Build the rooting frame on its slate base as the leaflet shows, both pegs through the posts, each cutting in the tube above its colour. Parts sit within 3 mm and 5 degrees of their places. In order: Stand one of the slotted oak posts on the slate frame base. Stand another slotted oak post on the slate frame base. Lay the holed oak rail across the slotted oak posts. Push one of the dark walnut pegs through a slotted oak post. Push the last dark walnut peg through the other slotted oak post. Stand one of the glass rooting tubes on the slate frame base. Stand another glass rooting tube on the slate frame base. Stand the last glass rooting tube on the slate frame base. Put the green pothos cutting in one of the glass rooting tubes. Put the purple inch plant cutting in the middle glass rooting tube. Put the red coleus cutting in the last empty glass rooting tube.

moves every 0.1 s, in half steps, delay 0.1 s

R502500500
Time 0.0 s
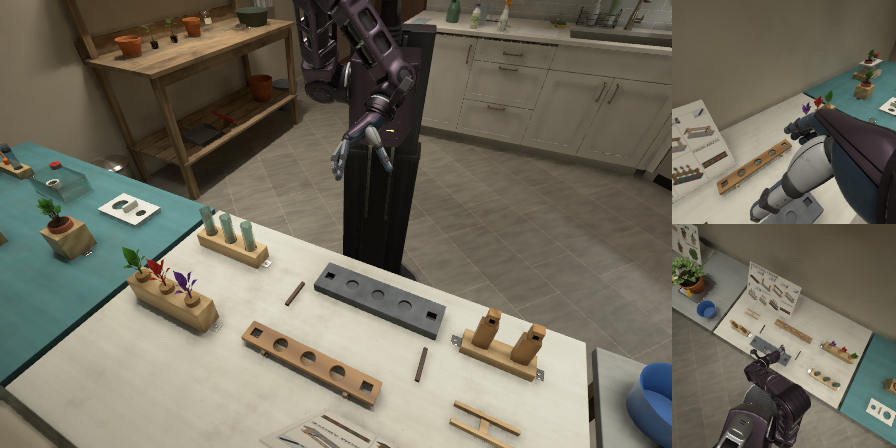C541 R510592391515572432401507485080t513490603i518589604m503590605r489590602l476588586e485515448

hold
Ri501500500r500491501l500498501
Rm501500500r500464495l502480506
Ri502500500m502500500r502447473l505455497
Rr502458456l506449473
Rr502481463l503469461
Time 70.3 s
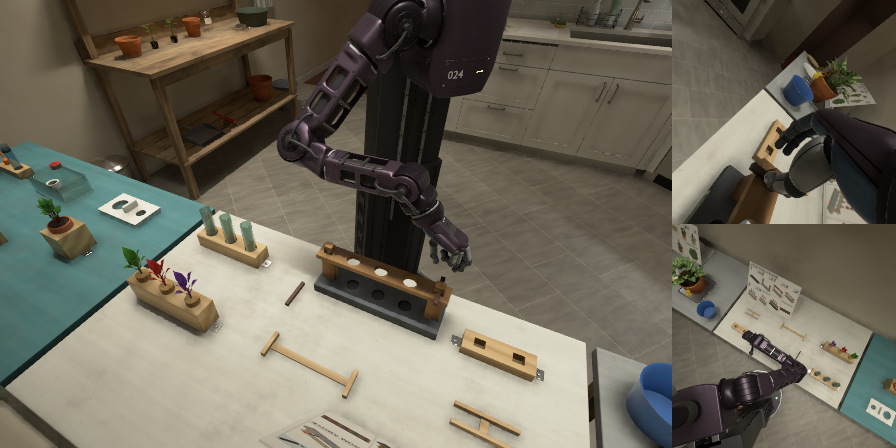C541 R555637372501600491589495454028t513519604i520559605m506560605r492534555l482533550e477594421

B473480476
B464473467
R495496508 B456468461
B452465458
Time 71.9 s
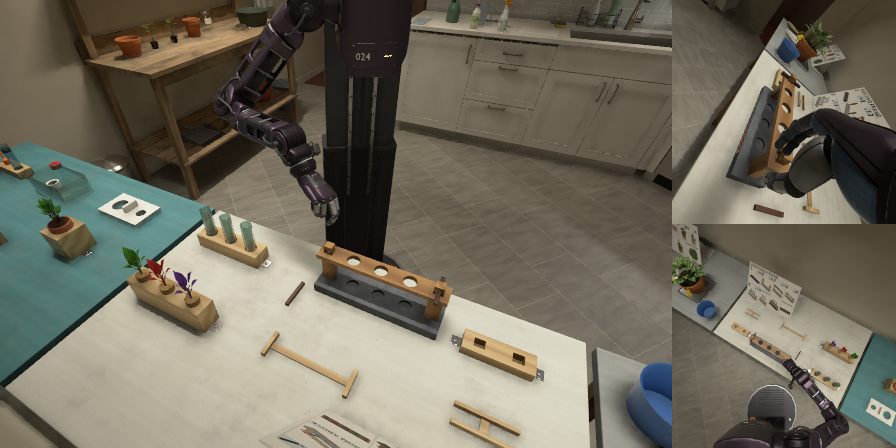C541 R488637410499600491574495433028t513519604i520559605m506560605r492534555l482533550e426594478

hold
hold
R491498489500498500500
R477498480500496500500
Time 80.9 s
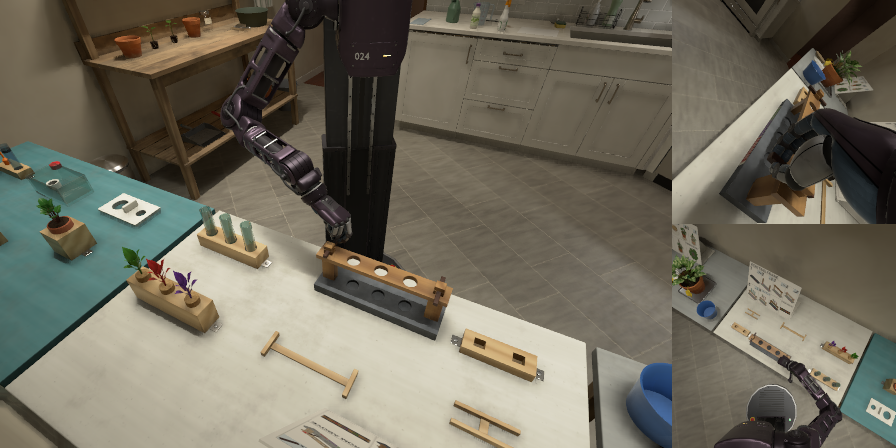C541 R497649404501599489590495456006t512530603i520549605m506549604r491536547l482535543e433597468

R497500490t501506499
R497500490
R497500490
R497500492
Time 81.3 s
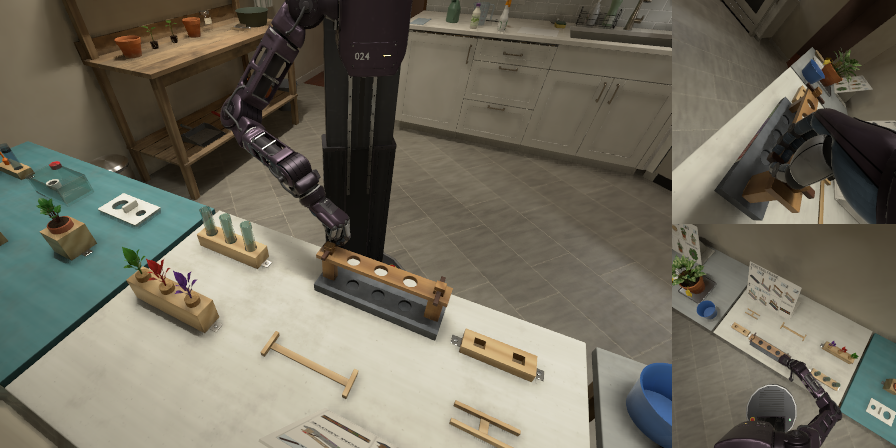C541 R496649402501599489590495456006t513530604i520549605m506549604r491536547l482535543e434597467

R502500502
Ri499496499m499496499
hold
hold
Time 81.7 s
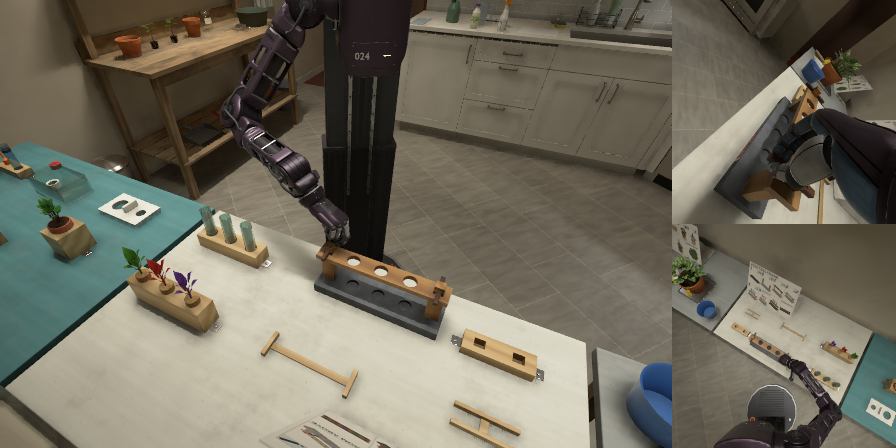C541 R496649402500599489590495456006t513530604i519549605m505549605r491536547l482535543e433597467

Rt500507498
hold
hold
hold
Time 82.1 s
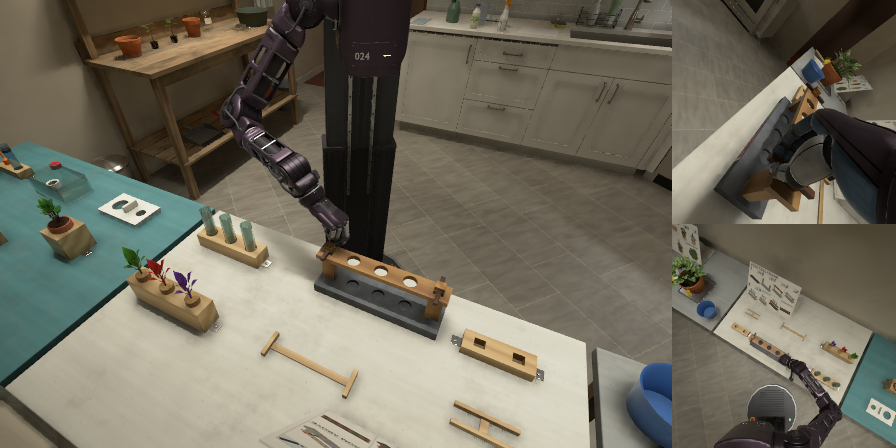C541 R496649402500599489590495456006t512530604i519549605m505549605r491536547l482535543e433597467

R500500498
hold
R500500498
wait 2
Rt500506498m500497499
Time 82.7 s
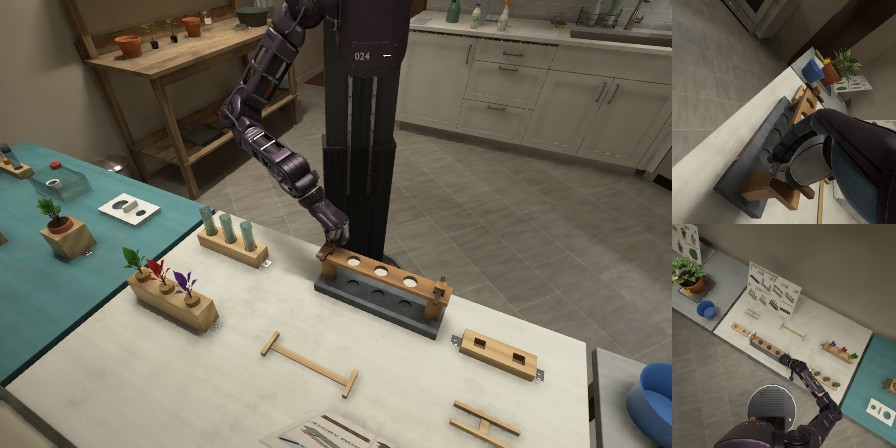C541 R495649402501599489590495456006t512530604i519549605m505549605r491536547l482535543e433597466

R502500500502500500500t500502500i500499500m500499500
Rt500499500i500501500m500501500
Rt500497500i500503500m500503500
Rt500495500i500505500m500505500
Rt500491500i500509500m500509500r500498502l500498502
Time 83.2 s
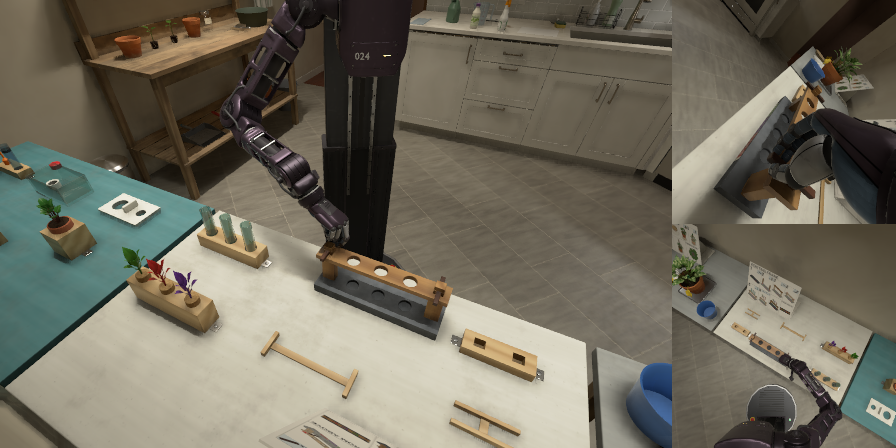C541 R495649402500599490590495456009t512528604i519551605m505550605r491536547l482535543e433597466

Rr500498505l500499504
Rr500499504
R502496500r500500506l500500502
R502482502r500500504l500500501
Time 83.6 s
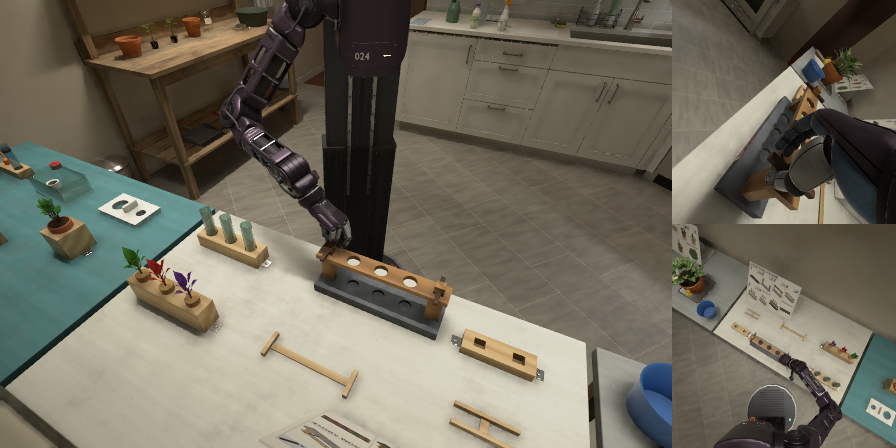C541 R495649402501599490590495456026t512520604i519559605m505559605r492534551l482534546e433597466

R502466504t500494500i501506500m500506500r500500503l500500501
R497446508500506498500t500488500i501511500m500511500
R493436510502512496500r500500501l501500501
R485454511506522494500l501500501
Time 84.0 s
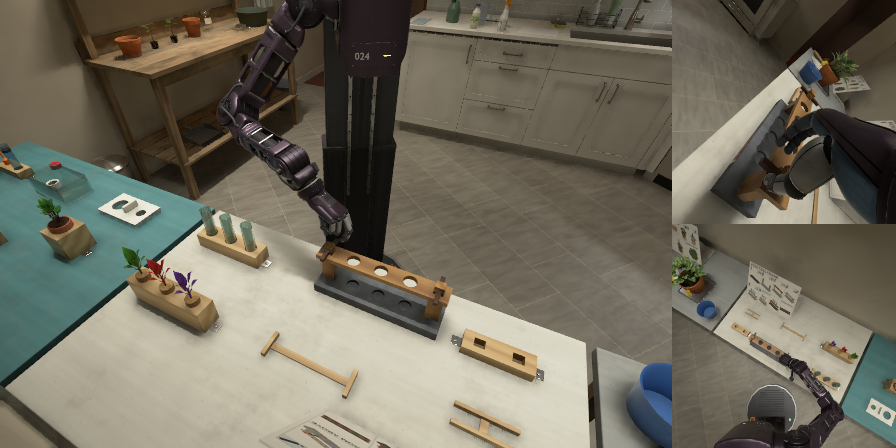C541 R495642402501599489589494455038t512515604i520565605m505565605r492534555l481534547e431595466

R477480510507532492500l500500501
R473492510507536490500l500500501
R473494510507536490500l500500501
R473496508507536490500
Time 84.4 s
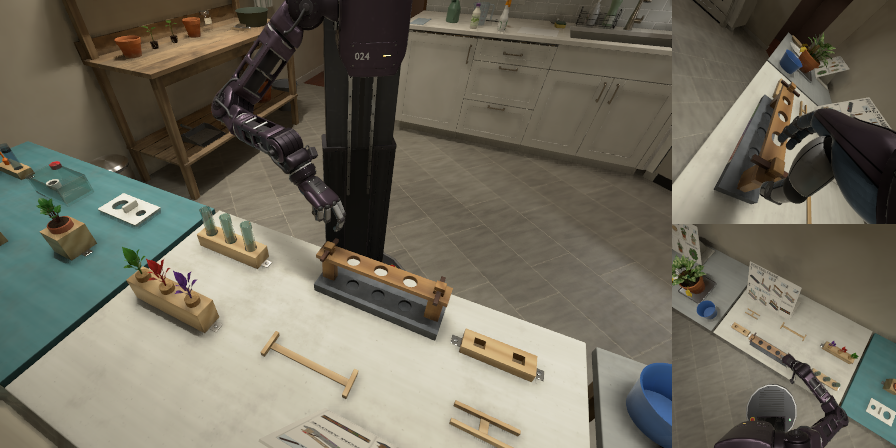C541 R490635405505600493577492437049t512508604i520570605m505570605r492534555l482533548e427593472

R475496508507536490500l500500501
R475494508507536492500
R475494508507536492500
R475494510507536492500
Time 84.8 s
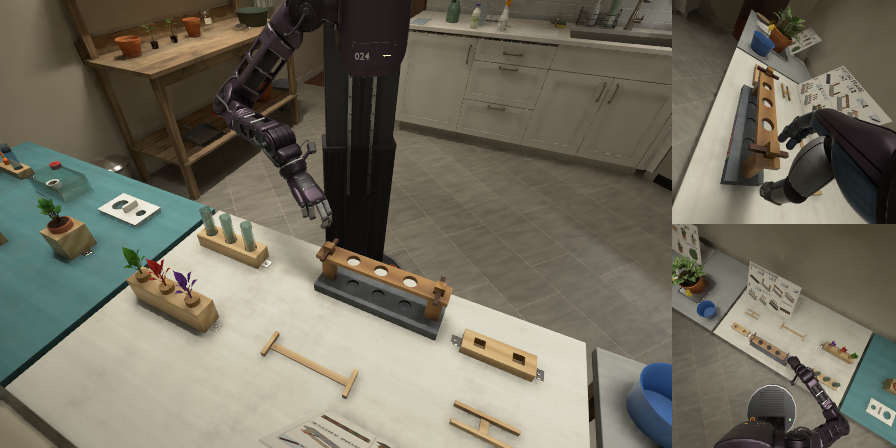C541 R484634406511599497556491418050t512508604i520570605m505570605r492534555l482533549e426594480

R473494510507536490500
R473496510507536490500l501499500e513512539
R473496510507536492500
R471496510505536492500
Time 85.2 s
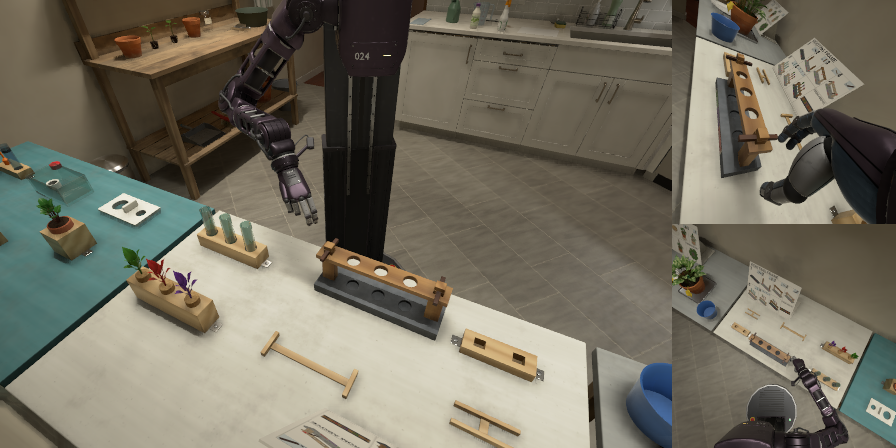C541 R478633409517598498531493405050t512508604i520570605m505570605r492534555l482533550e428596488

R469496512505536490500
R465498515503536490500
R461498517503536492500
R458498519503536492500
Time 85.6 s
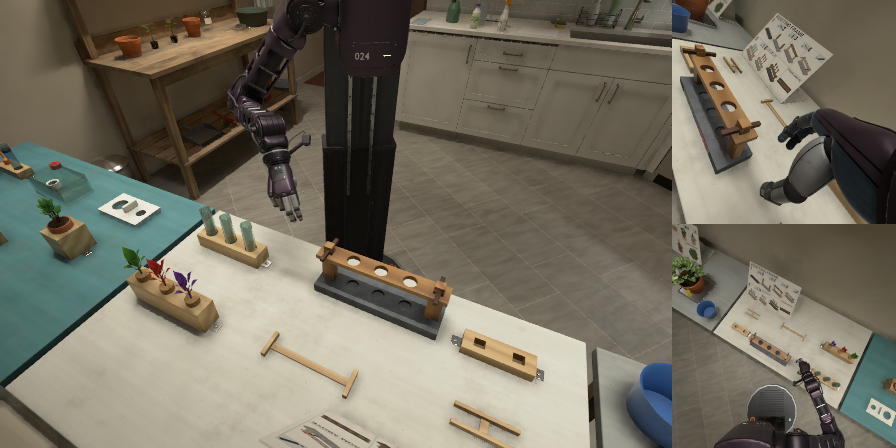C541 R471632411524597495503494400050t512508604i520570605m505570605r492534555l482533550e431597497

R457500519501536490500
R452502521499536490500
R448502522499536490500
R448502524497536492500
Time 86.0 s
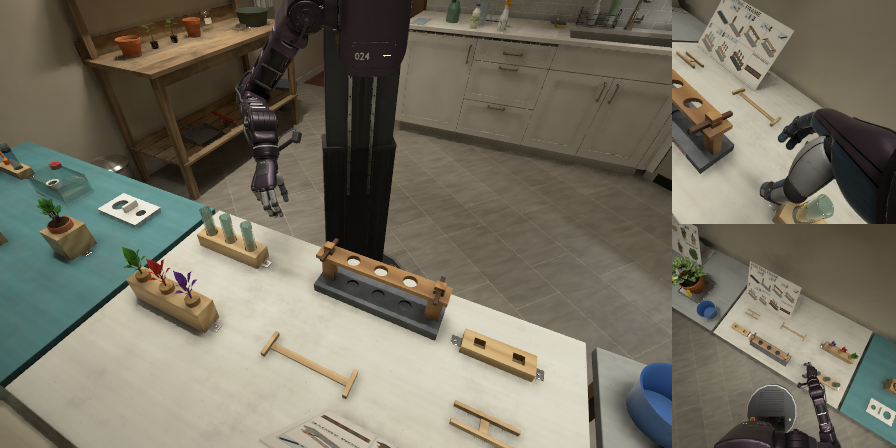C541 R461632415529595489476496403050t512508604i520570605m505570605r492534555l482533550e435598508

R446502526497538492500
R442504528497538490500
R438506528495536490500
R432508529495536492500
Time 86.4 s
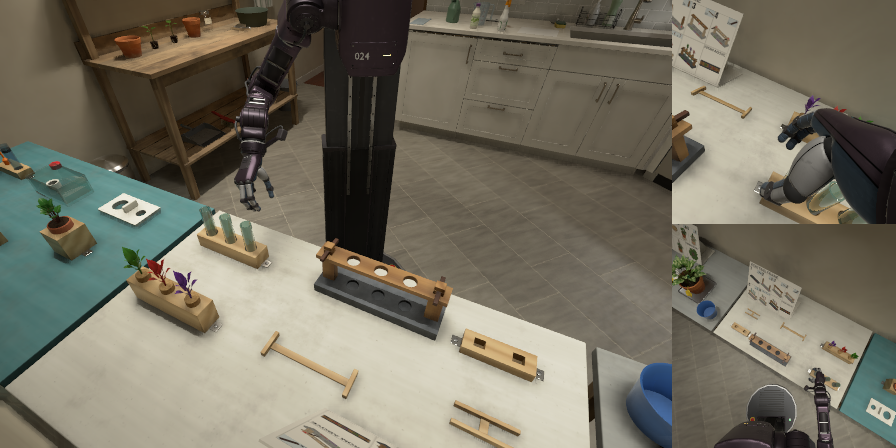C541 R448632421532592478450497414050t512508604i520570605m505570605r492534555l482533550e441597518

R428510531497536492500
R421512534495536492500
R413514536494536494500
R409518537494536494500
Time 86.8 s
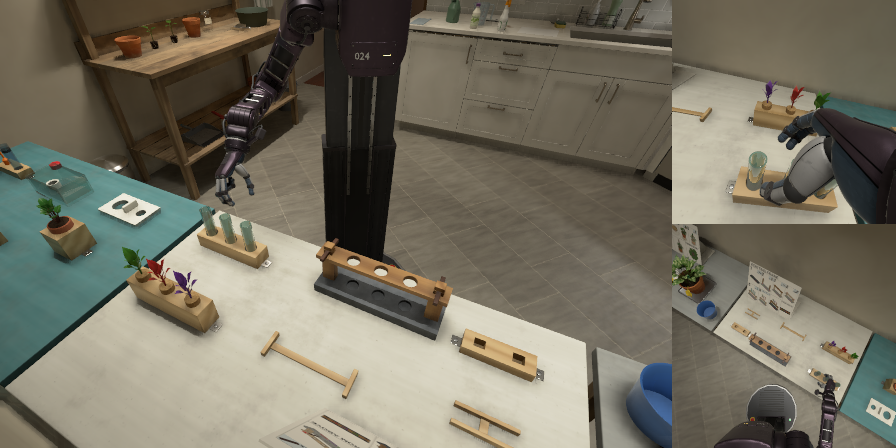C541 R432634428531589466428498430050t512508604i520570605m505570605r492534555l482533550e446596526

R407520539494536494500
R411518538494532496500
R424516530494524498500
R444512520496518498500
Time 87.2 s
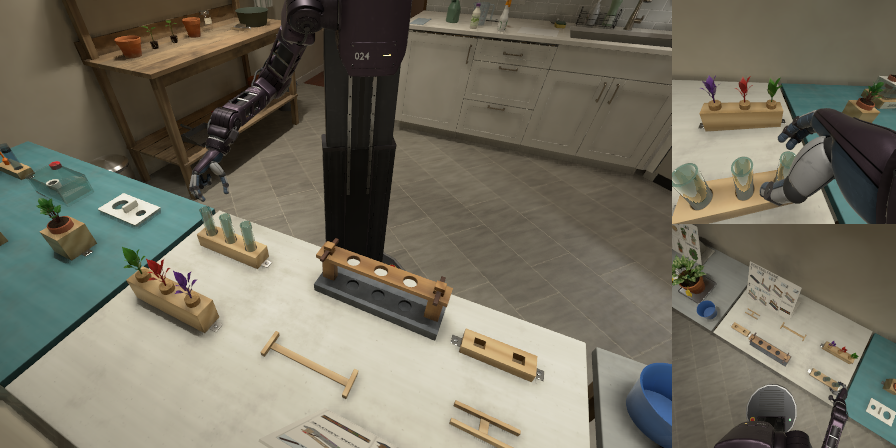C541 R411638436526585455413500451050t512508604i520570605m505570605r492534555l482533550e447595529

R465508511498512498500
R484504505
R498500500500502502500
hold
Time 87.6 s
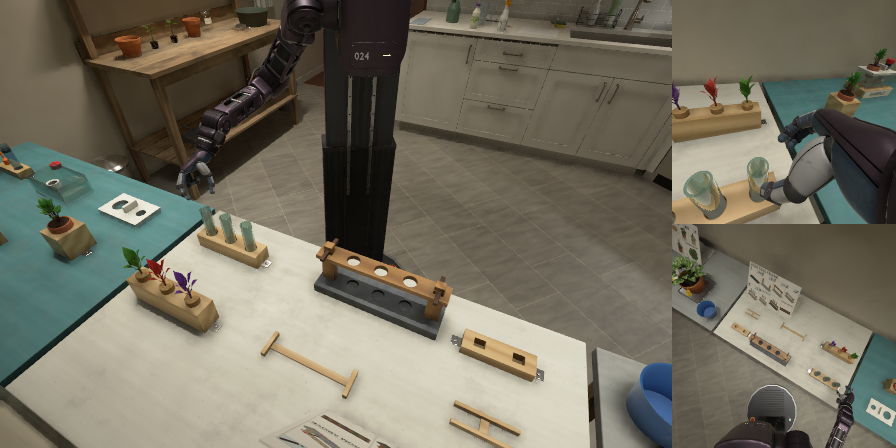C541 R402640439523584450409501459050t512508604i520570605m505570605r492534555l482533550e446594529

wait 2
R502500498
hold
R502500496
hold
